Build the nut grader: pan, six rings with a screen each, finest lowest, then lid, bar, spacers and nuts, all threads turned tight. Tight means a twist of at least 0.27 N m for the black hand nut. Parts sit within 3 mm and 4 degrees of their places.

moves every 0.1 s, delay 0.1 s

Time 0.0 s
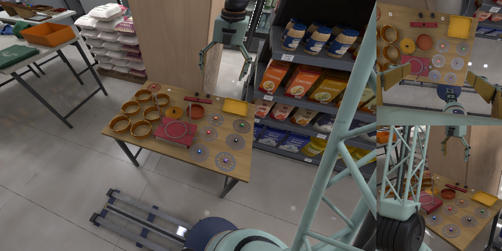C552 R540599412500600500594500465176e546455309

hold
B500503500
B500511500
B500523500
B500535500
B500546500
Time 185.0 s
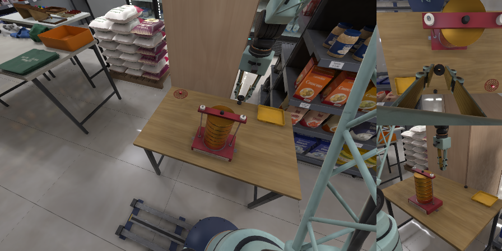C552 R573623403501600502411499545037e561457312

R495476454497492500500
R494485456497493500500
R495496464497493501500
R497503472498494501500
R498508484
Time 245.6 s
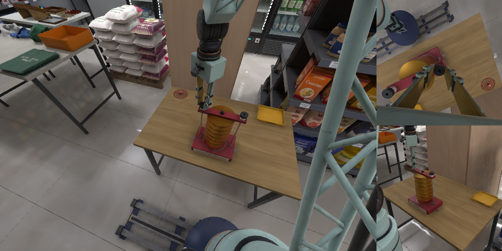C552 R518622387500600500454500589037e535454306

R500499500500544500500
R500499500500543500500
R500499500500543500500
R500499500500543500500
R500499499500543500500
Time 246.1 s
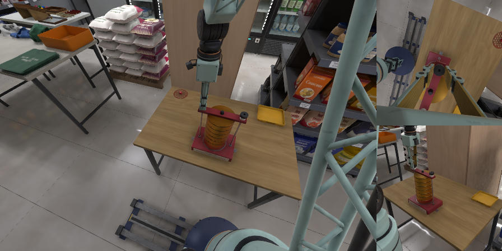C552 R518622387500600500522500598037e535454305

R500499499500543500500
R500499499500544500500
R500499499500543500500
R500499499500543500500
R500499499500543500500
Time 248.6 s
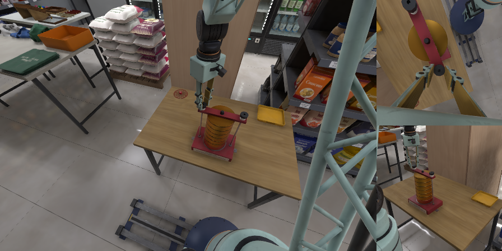C552 R518622387500600500418500443037e534454306

hold
hold
hold
hold
R500500499500483500500
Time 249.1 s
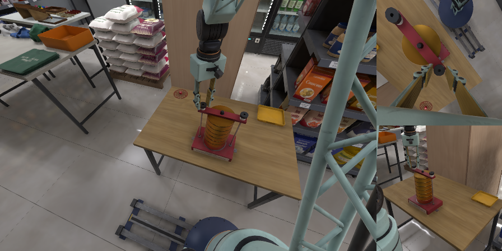C552 R518622387500600500408500461046e534454305

R500501500500465500500
R499500500500456500500
R499500500500456500500
R500500499500457500500
R501500500500457500500
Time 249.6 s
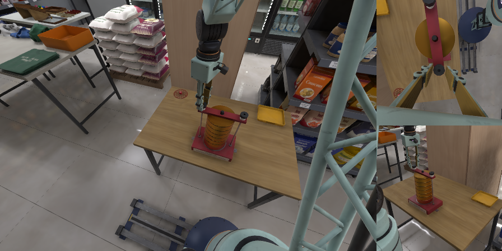C552 R517622387500600500455500411046e534454305

R500500500500457500500
R500500500500457500500
R500500499500457500500
R500500500499457500500
R500500500499457500500
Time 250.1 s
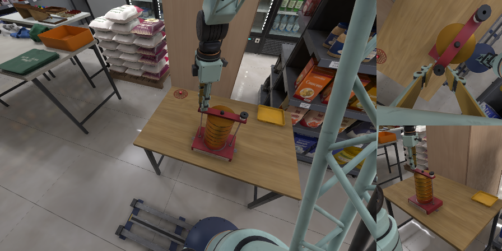C552 R517622387500600500523500403046e534454305

R500500500500456500500
R500500500500456500500
R500499500500457500500
R500501500500457500500
R501500499500457500500
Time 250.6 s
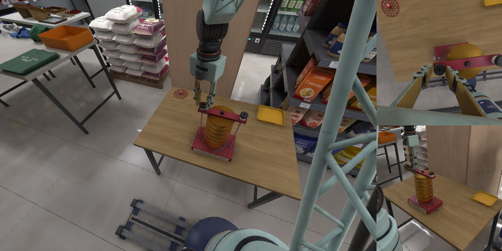C552 R517622387500600500589500454046e534454305

R501500500500457500500
R500500501500457500500
R500500500500457500500
R500500500500457500500
R500500500500457500500
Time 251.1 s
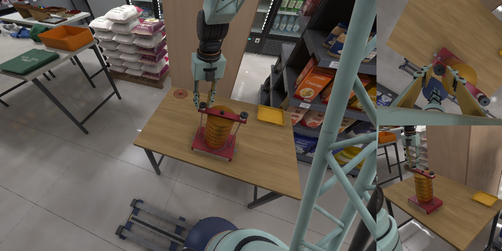C552 R518622387500600500598500522046e535454305

R500500500500457500500
R500500500500457500500
R500500500500456500500
R500500501500457500500
R500500500500457500500
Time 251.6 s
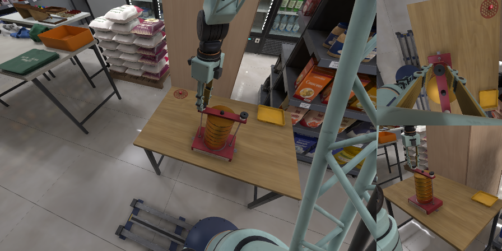C552 R518622387500600500547500588046e535454305

R500500500500457500500
R500500500500456500500
R500500500500457500500
R500500500500457500500
R500500500500457500500
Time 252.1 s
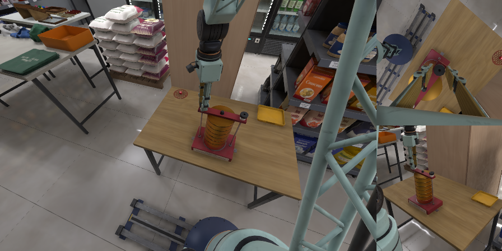C552 R518622387500600500471500596046e535454305

R500500500500457500500
R500500500500457500500
R500500501500457500500
R500500500500457500500
R500500500500457500500
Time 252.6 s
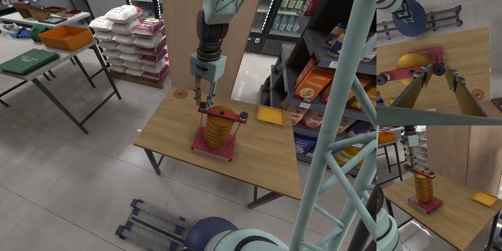C552 R518622387500600500412500548046e535454306

R500500500500467500500
R500500500500484500500
R500500500
R500500500500500500489
hold
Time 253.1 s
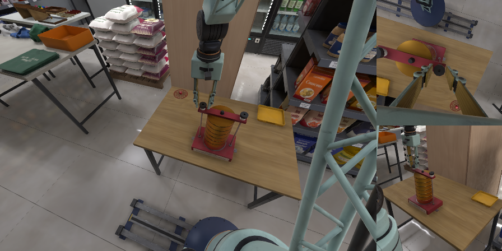C552 R518622387500600500402500520046e534454306

hold
hold
hold
R500500500500511500500
R500500500500528500500
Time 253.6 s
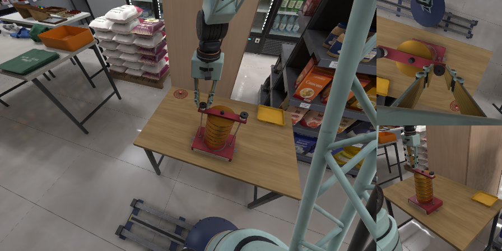C552 R518622387500600500403500525037e534454305

R500500500500540500500
R500500500500544500500
R500500500500544500500
R500500500500543500500
R500500500500543500500
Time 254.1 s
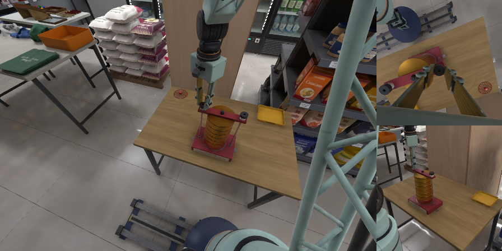C552 R518622387500600500440500580037e534454306

R501500500500543500500
R501500500500544500500
R501500500500544500500
R500500500500543500500
R501500499500543500500
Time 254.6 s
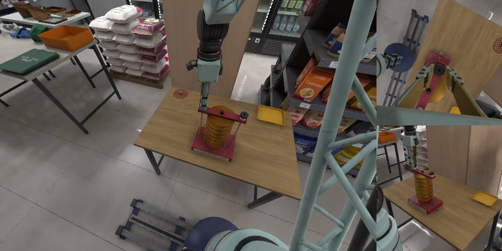C552 R518622387500600500514500599037e535454306

R501500499500543500500
R501500499500543500500
R501500499500543500500
R501500499500544500500
R501500499500544499500
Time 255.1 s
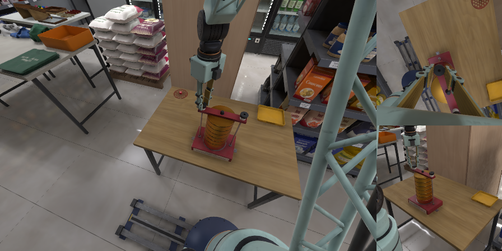C552 R518622387500600500579500561037e535454305

R500500499500543499500
R500500499500543500500
R500500499500543500500
R500500499500543500500
R500500499500543500500
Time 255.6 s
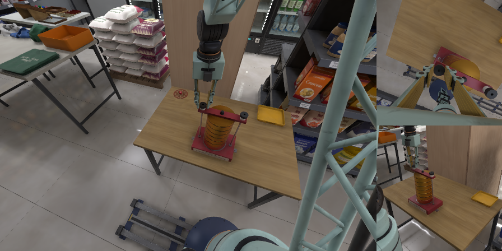C552 R518622387500600500598500480037e535454305

R500500499500544500500
R500500499500544500500
R500500499499543500500
R500500499499543500500
R500500499500543500500
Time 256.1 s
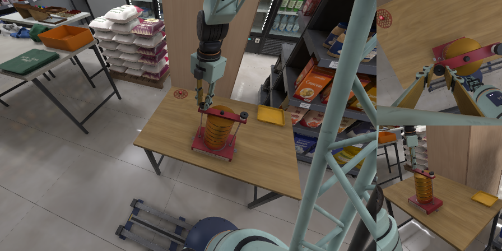C552 R518622387500600500556500417037e535454305

R500500499500543500500
R500500499500543500500
R500500499500544500500
R499500499500544500500
R499500499500543500500
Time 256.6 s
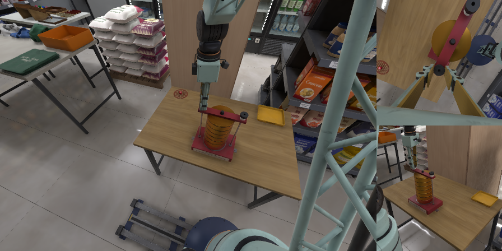C552 R518622387500600500489500401037e534454305

R500500499500543500500
R500500500500543500500
R500500500500544501500
R500500500500544501500
R500500500500539500508
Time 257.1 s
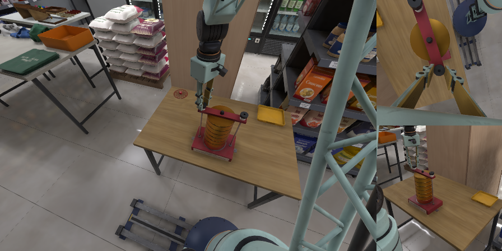C552 R518622387500600500422500437037e534454305

R499500500500523500500
hold
hold
R500500500
hold
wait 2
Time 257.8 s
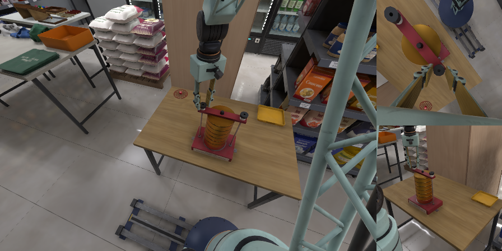C552 R517622387500600500408500461045e534454305

R500500500500483500500
R500500500500466500500
R500500500500457500500
R500500500500457500500
R500500500500457500500
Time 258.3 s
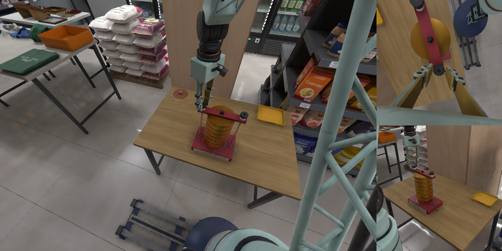C552 R517622387500600500435500424045e535454305

R500500500500457500500
R500500499500457500500
R500500499500457500500
R500500500500457500500
R500500500500457500500
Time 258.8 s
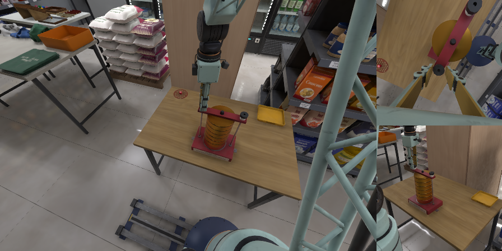C552 R517622387500600500515500401045e535454305

R500500500500457499500
R500500500500457499500
R500500500500457500500
R501500500500457500500
R501500500500457500500
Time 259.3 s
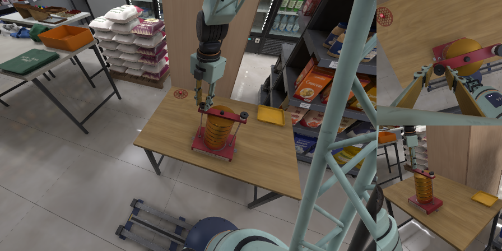C552 R518622387500600500575500434045e534454305

R500500500500457500500
R500500500500457500500
R500500500500457500500
R500500500500458500500
R500500500500458500500
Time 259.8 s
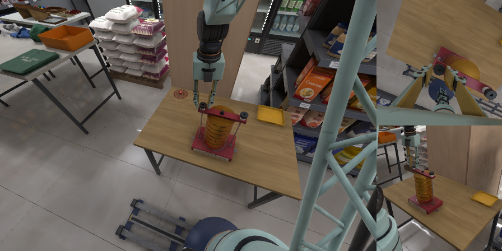C552 R518622387500600500599500513045e535454305

R500500500500457500500
R500500500500457500500
R500500501500457500500
R500500500500457500500
R501500500500457500500
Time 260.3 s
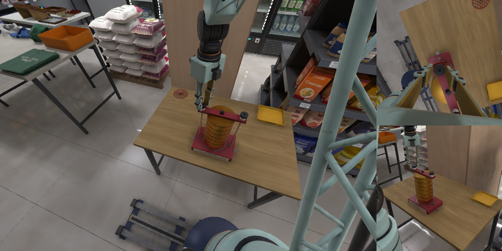C552 R518622387500600500568500573045e535454306

R501500500500457500500
R500500500500457500500
R500500500500457500500
R500500500500457500500
R500500500500457500500
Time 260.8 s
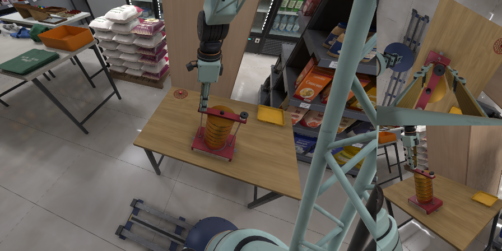C552 R518622387500600500497500600045e535454306

R500500500501457500500
R500500501501457500500
R500499500500466500500
R499500500500483500500
hold
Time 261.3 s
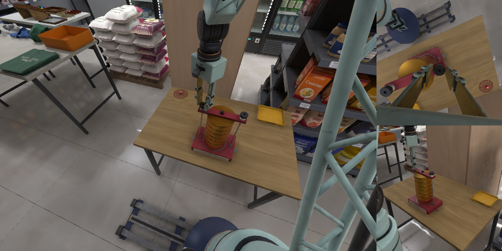C552 R518622387500600500434500575045e535454305

R500500500500500500500
hold
R500500500500500500488
hold
hold
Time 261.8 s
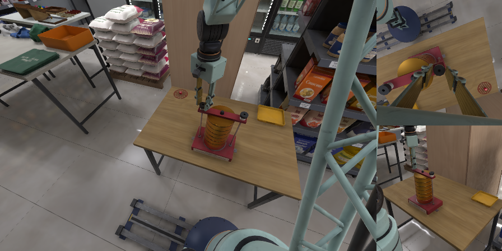C552 R518622387500600500433500575045e535454306

hold
hold
hold
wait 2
R501500500500518500500
R501500500500535500500
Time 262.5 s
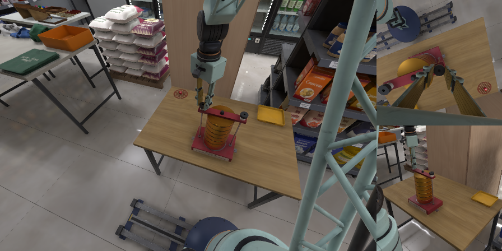C552 R518622387500600500435500576037e535454305

R501500500500543500500
R501500500500544500500
R501500500500545500500
R501500499500545500500
R501500499500545500500
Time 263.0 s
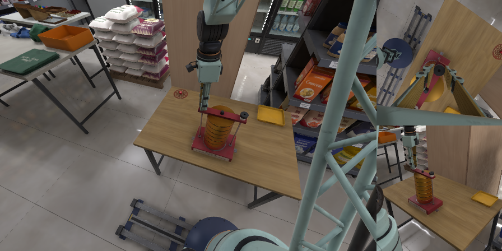C552 R518622387500600500504500600036e535454305

R501500499500539500500
R501500499500528500500
R501500499500519500500
R501500499500516500500
R501500499499517500500
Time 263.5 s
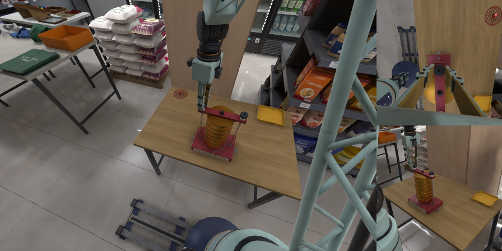C552 R518622387500600500553500585037e535454305

R501500499499518500500
R500500500500496500500
hold
hold
hold
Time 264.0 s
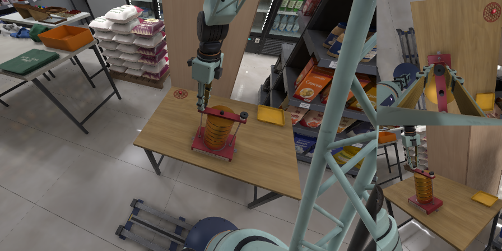C552 R518623387500600500554500584037e535454306

hold
R500499500500516500500
R499499500500532500500
R499499500500535500500
R499499500500526500500
R500499500500515500500
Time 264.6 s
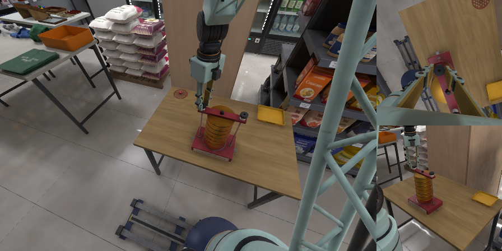C552 R518623387500600500579500561038e534454306

R500499499500507500494
hold
R500499499
hold
hold
R500499499500501500510
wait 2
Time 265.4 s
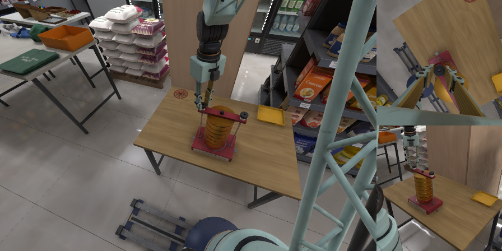C552 R518623387500600500584500554037e534454306

hold
hold
hold
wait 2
R500496500
R501490500500498500506
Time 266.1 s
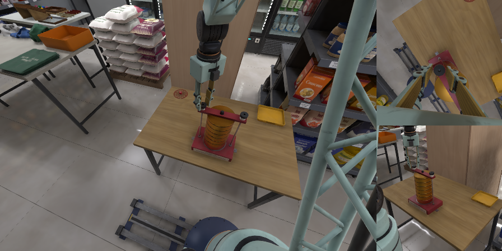C552 R518622387500600500584500554048e535454305

R504481499500485500500
R509475497500471500500
R520473493500464500500
R530474489500463500500
R537480487499464499500
